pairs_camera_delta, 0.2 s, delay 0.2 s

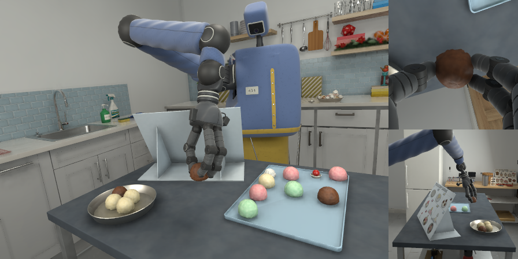R 14 103 622, -12 99 -10, 54 -2 -84, 42, tips 0 -33 176, 15 32 178, -15 31 178. Camera 371, -9 -97 -20

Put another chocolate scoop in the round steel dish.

position x=-90 y=+0 z=+41 rotation rx=+2.3 ry=+17.4 rz=+4.1 grip=-15 thumb thumb_x=+0 thumb_y=+8 thumb_z=-2 index index_x=+0 index_y=-6 index_z=-1 middle middle_x=+0 middle_y=-5 middle_z=-1
